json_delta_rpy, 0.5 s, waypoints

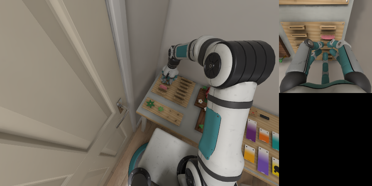R 542 288 134, -1 -1 -100, 81 58 -1, 25, tips 0 -21 146, 20 -6 147, 12 17 147, -12 16 147, -19 -6 147. Base. Camera 1 221 831, 44 24 -87, 48 -88 0

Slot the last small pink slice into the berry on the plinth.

{"arm": {"position": {"x": -0.3, "y": 10.8, "z": -26.3}, "rotation": {"roll": 0.6, "pitch": -0.1, "yaw": 0.0}, "thumb": {"thumb_x": 0.0, "thumb_y": 0.1, "thumb_z": 0.0}, "index": {"index_x": -0.1, "index_y": -0.1, "index_z": 0.0}, "middle": {"middle_x": 0.0, "middle_y": 0.7, "middle_z": 0.0}, "ring": {"ring_x": 0.0, "ring_y": 0.3, "ring_z": 0.0}, "little": {"little_x": 0.1, "little_y": -0.1, "little_z": 0.0}}}
